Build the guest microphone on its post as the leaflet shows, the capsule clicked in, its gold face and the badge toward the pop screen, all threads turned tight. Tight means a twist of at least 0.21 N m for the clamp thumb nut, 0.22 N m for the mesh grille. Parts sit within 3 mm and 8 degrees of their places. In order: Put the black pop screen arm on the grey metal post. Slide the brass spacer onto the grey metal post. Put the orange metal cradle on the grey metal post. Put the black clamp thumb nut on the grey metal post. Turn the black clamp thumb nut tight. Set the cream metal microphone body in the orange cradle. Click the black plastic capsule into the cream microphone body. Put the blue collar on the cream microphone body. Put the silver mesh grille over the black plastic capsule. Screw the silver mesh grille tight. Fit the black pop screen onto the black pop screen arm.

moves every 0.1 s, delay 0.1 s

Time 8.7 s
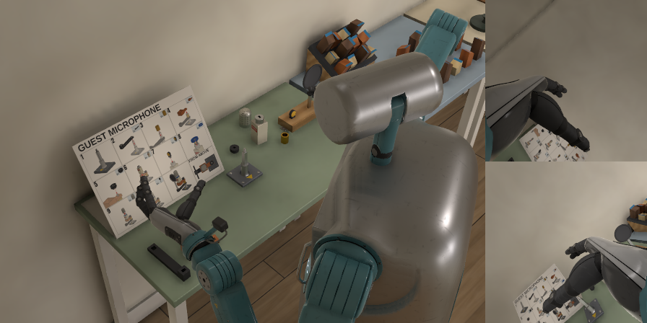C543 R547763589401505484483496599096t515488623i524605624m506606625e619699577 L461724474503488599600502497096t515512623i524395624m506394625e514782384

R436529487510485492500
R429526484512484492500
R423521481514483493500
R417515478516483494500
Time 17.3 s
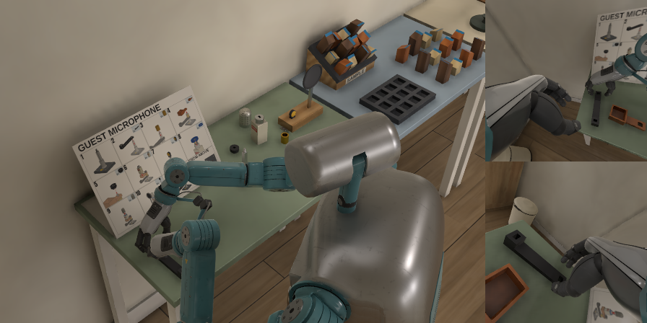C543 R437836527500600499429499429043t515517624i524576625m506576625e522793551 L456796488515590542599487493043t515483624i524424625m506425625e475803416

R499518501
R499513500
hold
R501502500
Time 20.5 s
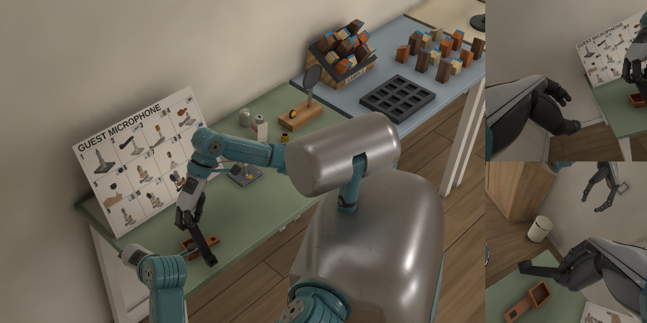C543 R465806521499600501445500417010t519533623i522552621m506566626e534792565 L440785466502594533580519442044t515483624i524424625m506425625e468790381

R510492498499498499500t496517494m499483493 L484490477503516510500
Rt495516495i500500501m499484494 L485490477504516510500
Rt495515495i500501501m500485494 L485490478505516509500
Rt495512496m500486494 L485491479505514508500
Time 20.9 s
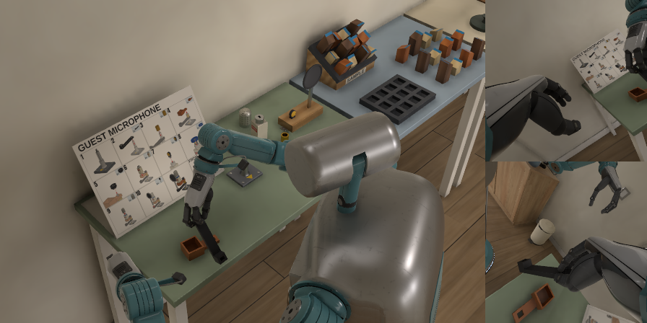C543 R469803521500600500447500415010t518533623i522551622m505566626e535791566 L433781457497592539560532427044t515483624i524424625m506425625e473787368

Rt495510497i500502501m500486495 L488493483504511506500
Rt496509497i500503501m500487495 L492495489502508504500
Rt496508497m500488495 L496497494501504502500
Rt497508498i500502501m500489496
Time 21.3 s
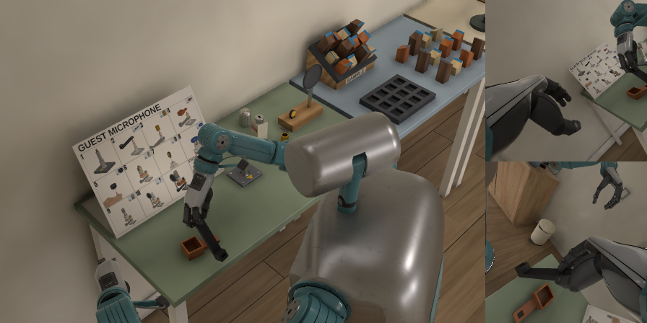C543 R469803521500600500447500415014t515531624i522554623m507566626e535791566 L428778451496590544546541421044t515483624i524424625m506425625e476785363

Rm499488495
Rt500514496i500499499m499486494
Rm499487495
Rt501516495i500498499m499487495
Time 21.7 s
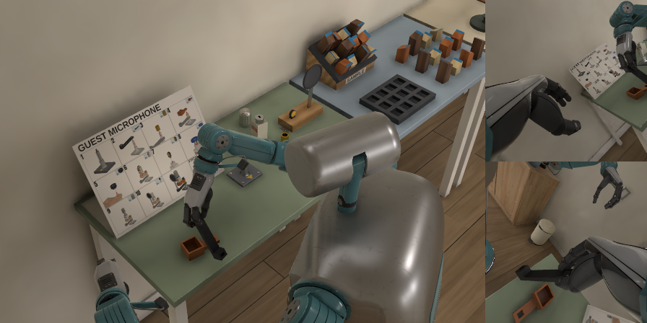C543 R469803521500600500447500415015t514529624i522554623m507564626e535791566 L428778450496590544546541421044t515483624i524424625m506425625e476785363

Rt501516495m499486495
Rt501518495i500498500m499484494
Ri500498500
Rt499517495
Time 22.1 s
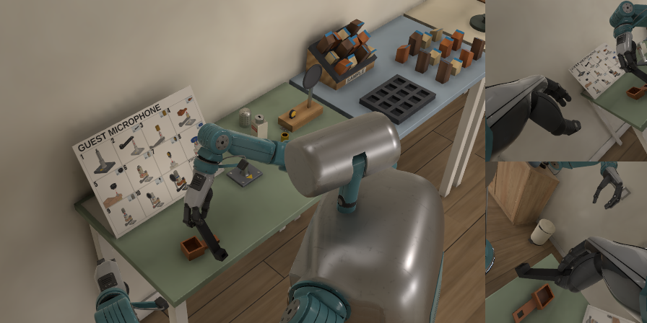C543 R469803521500600500447500415013t515530624i523552622m506565626e535791566 L428778450496590544546541421044t515483624i524424625m506425625e476785363

Rt498514495i500500501m499486494
Rt498510497i500502501m499488495 B501498496
Rt498508498i500504501m500489496 B505492485
Rt498506499 B509484470
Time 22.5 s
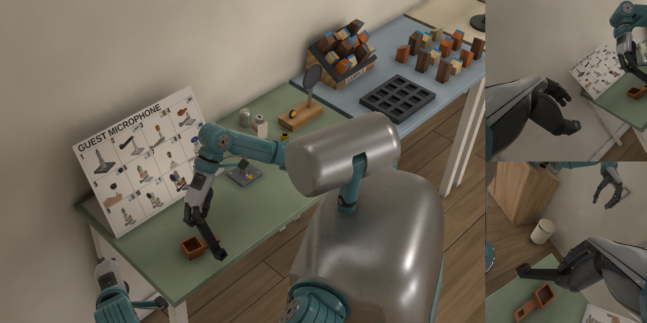C543 R470803522500600500446500416013t515530624i523553623m506565626e536791567 L428778452497590544545541421044t515483624i524424625m506425625e476785363

Rm500490496 B513476456
B517469444
Ri501501501 B519465436
B520463432
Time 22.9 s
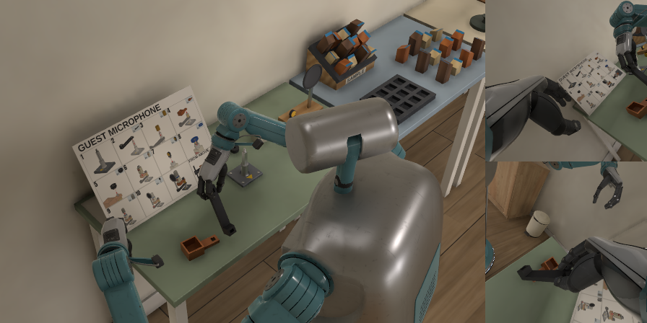C543 R480803549500600500434500425017t515528625i523556624m507563626e549791581 L429778486503590544533541415044t515483624i524424625m506425625e464785387

Rm500492497 B519463432
Rt499508498i500501500 B518465437
Rt500507498m500493498 B516470445
Rt500506498i500502500m499494498 L500500499 B513476456
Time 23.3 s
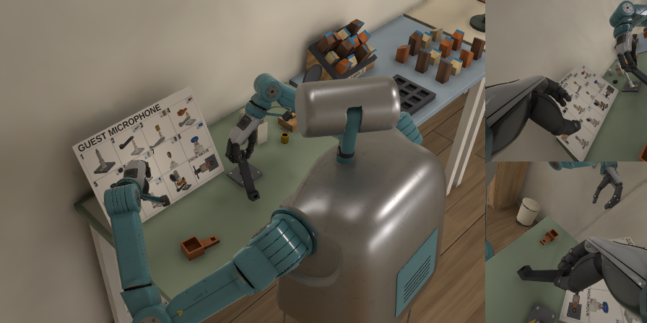C543 R500803583500600500420500439017t515527625i523557625m507563626e575791601 L437778532512590542515540410044t515483624i524424625m506425625e451785428

Ri500501500 B509484470
R500499498t500510498i500499500m499492497 B504493486
Rt501514497i499497499m500490496
Rt501518495i499495498m500488495
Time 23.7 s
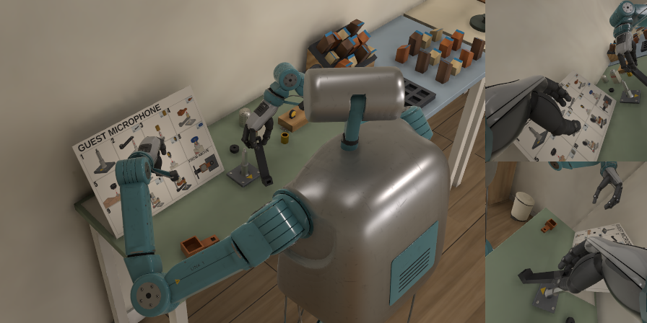C543 R510803595500600499416499446017t515528625i523557625m506563626e589791608 L443778549515590541508540409044t515483624i524424625m506425625e449785449

Rt500516496
Rt499514496m499489495
Ri500500501
Rt499512497i500501501m499489496
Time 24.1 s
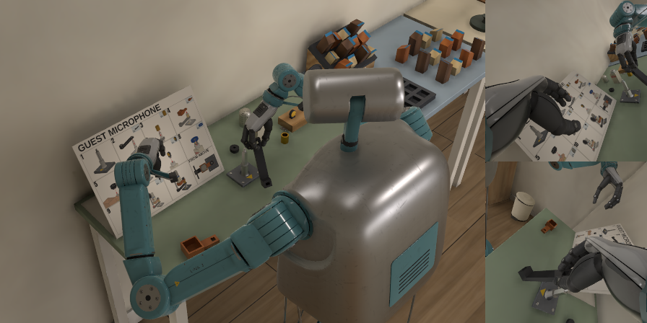C543 R509803594500600500416500445014t516529625i522553623m507564626e588791608 L443778548515590542508541409044t515483624i524424625m506425625e449785448

hold
Rt499510497i500501500m500490496
Rt498509498i501502500
Rt498507498m500491496
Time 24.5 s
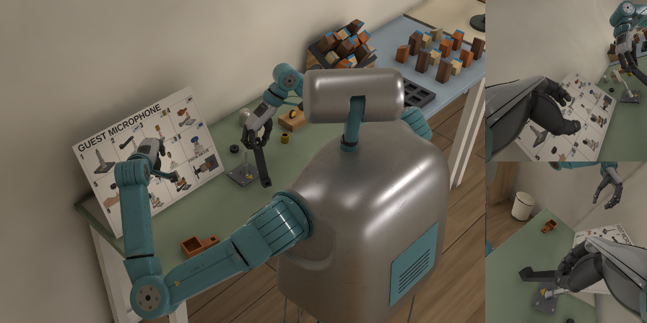C543 R509803594500600500416500446015t516529625i522554624m506564626e588791608 L443778548515590542508541409044t515483624i524424625m506425625e449785448

R498500502500499500500
R493499507500496500500t498509498
R487500512499492499500t499511497m499490496
R483507515499489498500t500514497i499498500m499489496
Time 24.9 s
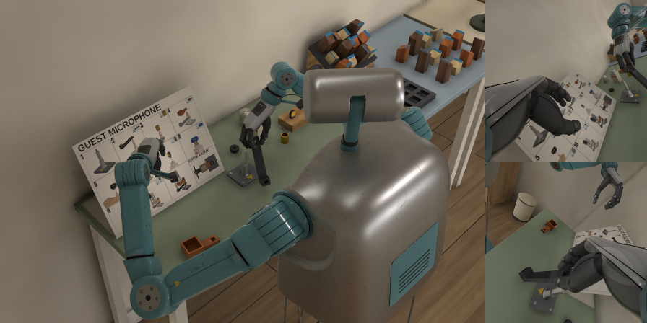C543 R507803596500600500418500442016t515528625i523556624m507563626e587790608 L443778548515590542508541409044t515483624i524424625m506425625e449785448

R484515514500489499500
R490519509500491499500
R496517504500495500500t499511497i500501500m500489496
R499512500500498500500t498508497m500490496
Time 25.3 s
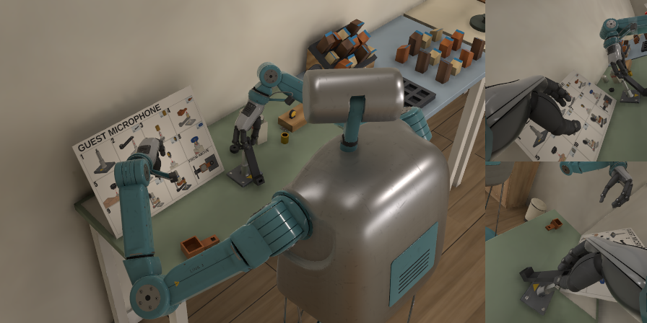C543 R502809601502600498428501431014t516529625i522554624m506564626e580788608 L443778548515590541508541409044t515483624i524424625m506425625e449785448

R500507500t498506499i501503501m500492497
R500503500t498505499
Rt499508498i500501500m499491496
Rm499492497
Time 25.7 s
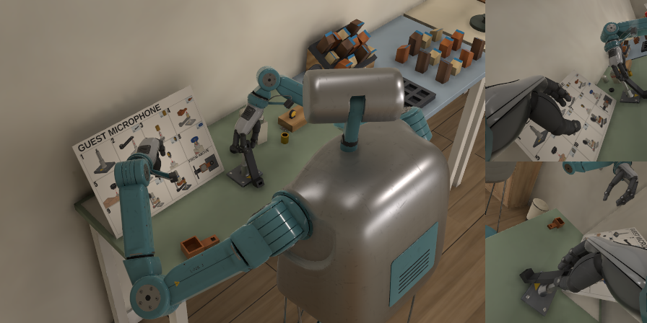C543 R502812601502600499428501430017t515527625i523557625m507563626e580789607 L443778548515590542508541409044t515483624i524424625m506425625e449785448

Rt499508498i500501500
Rt499509498i500501500
Rt500512497i500498500m500490496
Rt500514497
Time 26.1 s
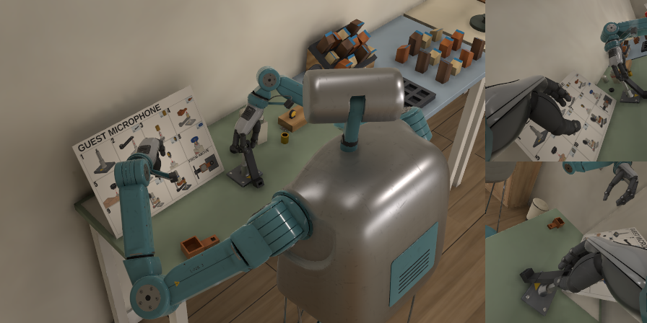C543 R502812601502600499428501431017t515528625i523557624m506563626e580789607 L443778548515590542508541409044t515483624i524424625m506425625e449785448

hold
Rt499512497
Rt499509497i500501500m500491496
Rt498506498i500503500m500493497
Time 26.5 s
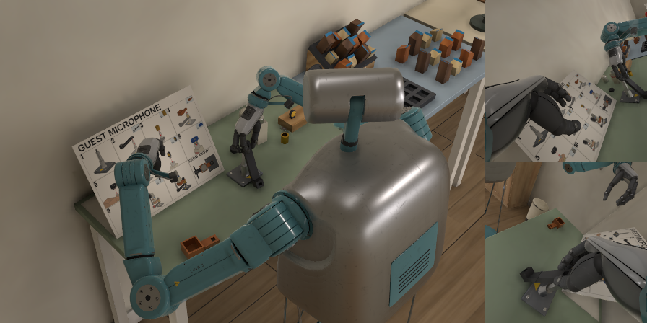C543 R502812601502600499428501431015t516529625i523555624m506563626e580789607 L443778548515590542508541409044t515483624i524424625m506425625e449785448

R503494498500501500500t499505499i501503501m500494498
R506485495500504500500t499507498m499493497
R509475492500506500500t500512497i500498500m499491497
R511468490500508500500t500514496i499497499m499490496
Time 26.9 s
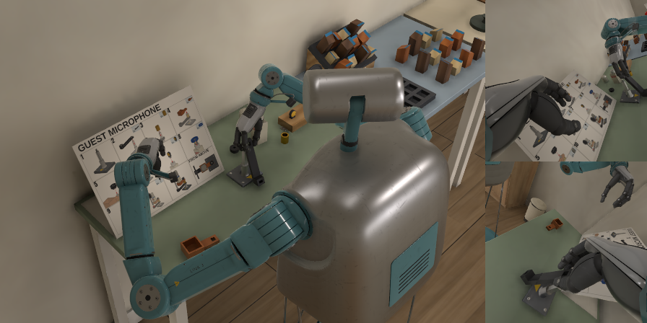C543 R503807599502600499426501433018t515527625i524558625m507563626e581789607 L443778548515590542508541409044t515483624i524424625m506425625e449785448

R512466490500509500500
R511468490500509500500t499512497
R509474492500507500500t499513497m500489496
R506481494499504499500i500499499m500488495
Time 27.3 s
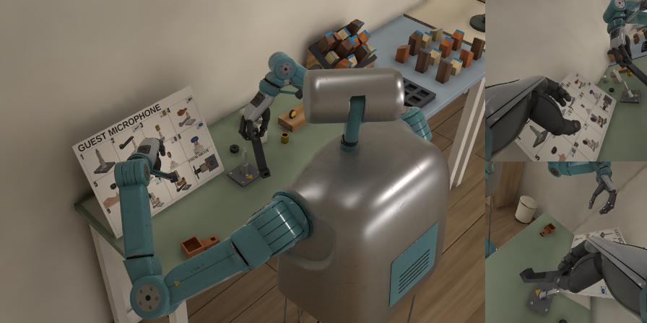C543 R508794595501600499418501443015t516529624i523555624m506563626e583786610 L443778548515590542508541409044t515483624i524424625m506425625e449785448

R504489497499502499500
Rt499512497m499489496
hold
Rt499511497i500501501m499490496
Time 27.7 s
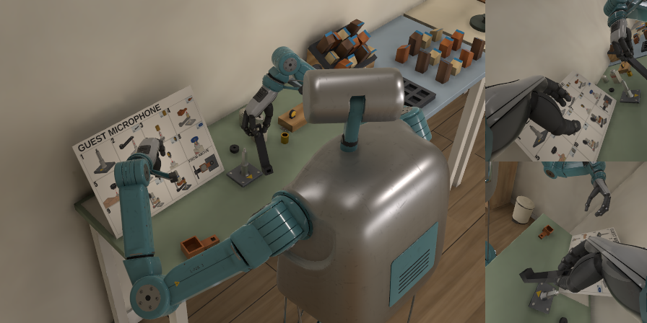C543 R510790594502600498416501446015t516529625i523554623m507563626e583784611 L443778548515590542508541409044t515483624i524424625m506425625e449785448

hold
hold
Rt499509498i500501500
Rm500491496
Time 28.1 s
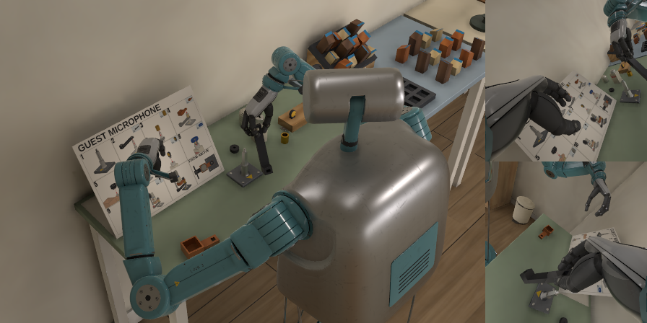C543 R510790594502600498416501446015t516529625i523555624m506563626e583784611 L443778548515590542508541409044t515483624i524424625m506425625e449785448

Rt498508498
hold
Rt499510497m499491496
Rt499511497i500499500m499490496 B499501502
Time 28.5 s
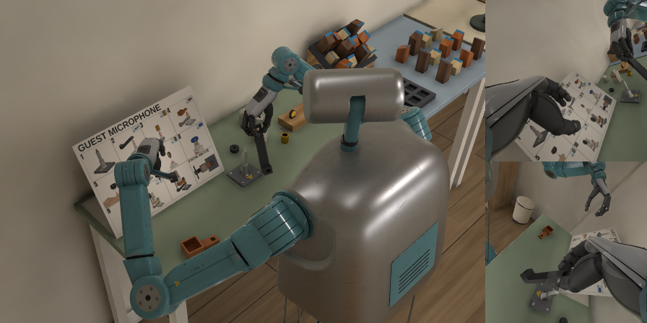C543 R509790594502600498416501446016t515528625i523556624m507563626e583784611 L443778548515590542508541409044t515483624i524424625m506425625e449785448

Rt499512497 B497506511
Rt499514496i500498499m500489495 B492513525
B487521540
R499499497i500499500 B482528553
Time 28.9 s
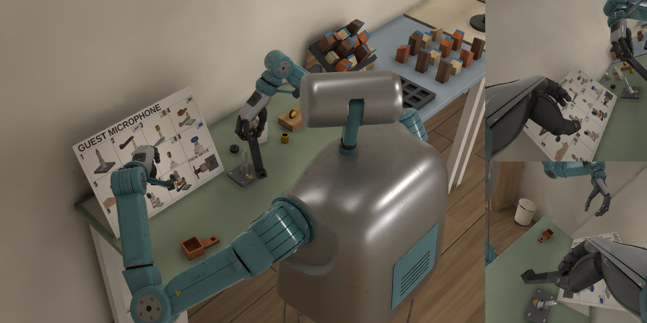C543 R503790587502600498419501441015t516528625i523554623m506563626e578784608 L439778537513590542513540409044t515483624i524424625m506425625e450785441

Rm499488495 B479533562
Rt499514496 B477535567
B476535568
Rt499513497m500489496 B477533565
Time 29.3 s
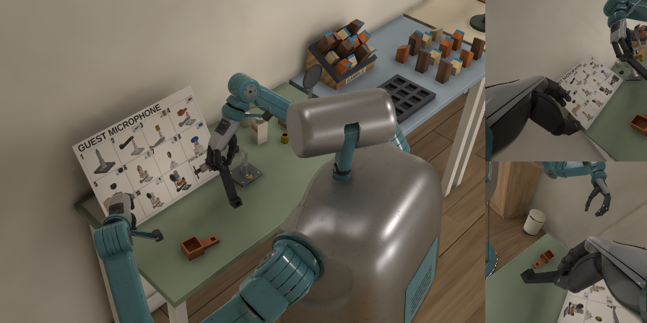C543 R482790554503600499432501427015t516529624i523554624m506563626e553784592 L429778493504590544530541414044t515483624i524424625m506425625e457785403

Rt499512497 B480530559
Ri500501500 B484525549
Rt498510498m499490496 B489518536
Rt498509498i500502500 B494510520
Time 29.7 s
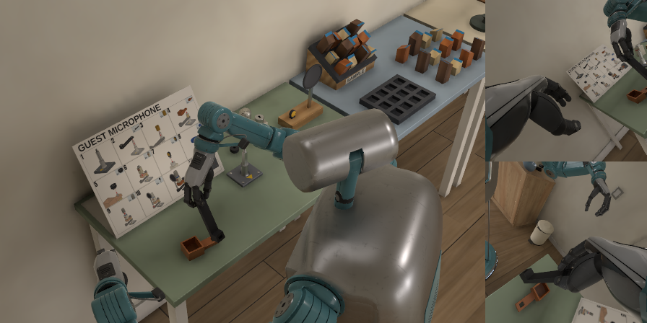C543 R470790523503600500445501416015t516529625i523554624m507564626e532784571 L427778454497590544545541420044t515483624i524424625m506425625e472785368

hold
Rt499508498m500491496
hold
Rt499509498m500490496
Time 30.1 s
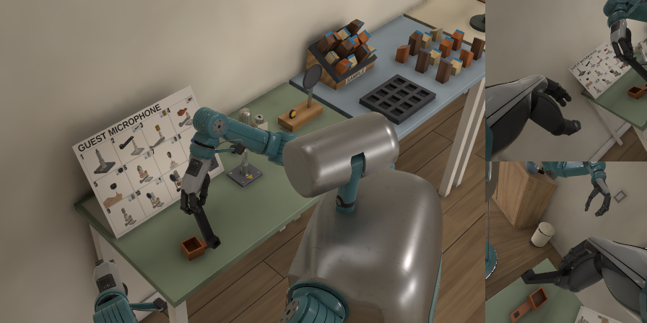C543 R468790521503600499447501415016t515528625i523556624m507563626e528784567 L428778450496590544546541421044t515483624i524424625m506425625e476785362

Rt499511497i500499500m499490496
Rt499512497m499489496
hold
hold
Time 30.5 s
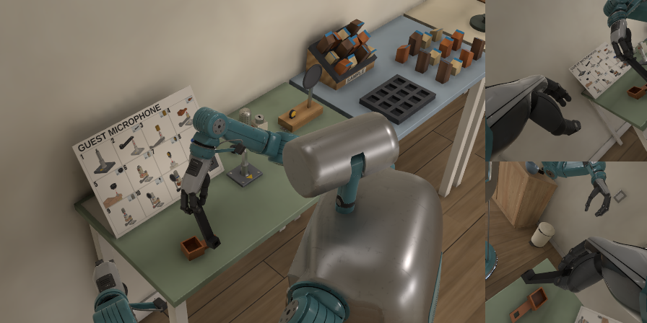C543 R468790520503600499447501415016t515528625i523555624m506563626e528784567 L428778450496590544546541421044t515483624i524424625m506425625e475785362

R490501502500502500500
R478503504500504500500
R466506506500506501500t499510497i500501500m500490496
R459510508501507501500
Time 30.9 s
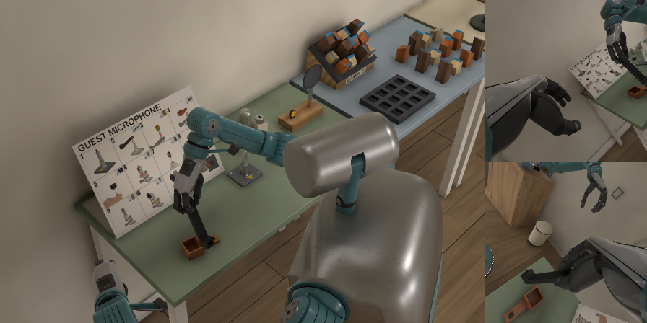C543 R462791521503600499444501417016t515528625i523555624m507563626e526783566 L428778450496590544546541421044t515483624i524424625m506425625e476785362

R456513509501508501500t499509498m499491496
R457517508501509502500t500511497m499490495
R461522507501509502500t500514497i500498500m499488495
R467526507501508502500t500516496
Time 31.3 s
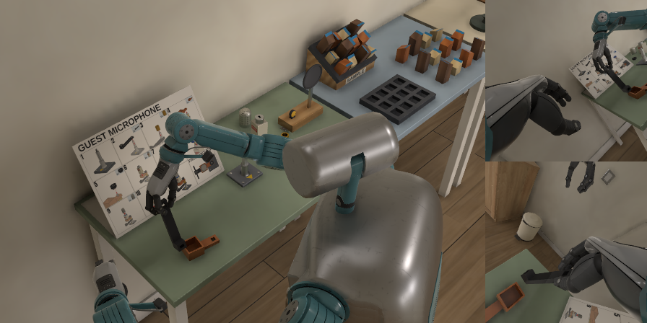C543 R444797525502600500435501424016t515528625i523556624m506562625e519780560 L428778450496590544546541421044t515483624i524424625m506425625e475785362

R478526505500506502500t500518495i500497499m499488495
R489523502500504501500t499516496
R497516501t499512497i500501500m499489496
R500509500t499511497
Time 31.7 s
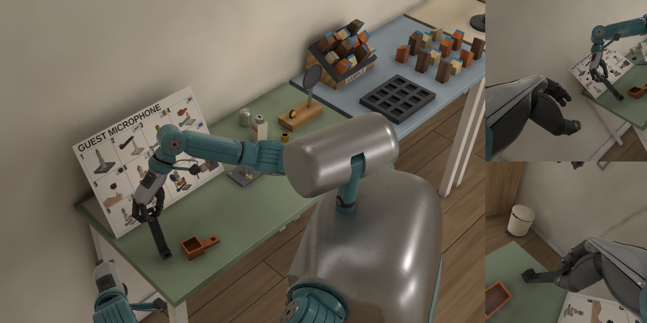C543 R436807527501600500429501430014t516529625i523553623m506563626e517782556 L428778450496590544546541421044t515483624i524424625m506425625e475785362

R500504500t499509498m500490496
R500501500500500501500t498508498i500502501
Rm500491496
Rt499508498i500502501m500492497
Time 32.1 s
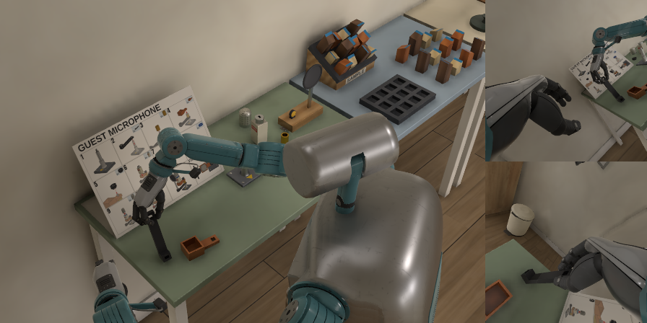C543 R436809527500600500429500430016t516528625i523555624m507563626e518783556 L428778450496590544546541421044t515483624i524424625m506425625e476785362

Rt499507498
hold
hold
R500506500t499509498m499492497
